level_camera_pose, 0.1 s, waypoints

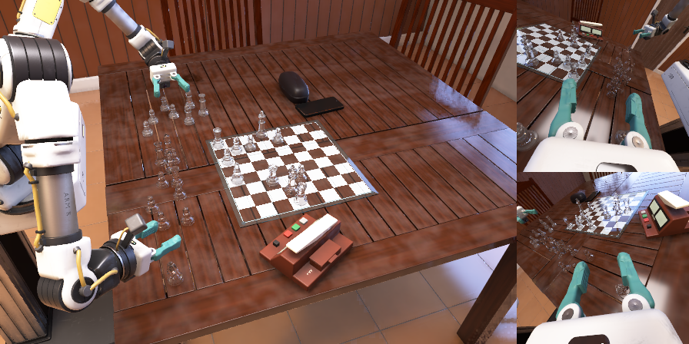R -177 572 504, 51 33 80, 83 7 -56, 42. L -247 568 1049, 43 24 -87, -89 -5 -46, 72. Camera 1449, 0 64 77, 100 0 0
R456643376551533580583507444042 L438642512543524413411495454072

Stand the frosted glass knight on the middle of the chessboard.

R464643394542542580588504452042
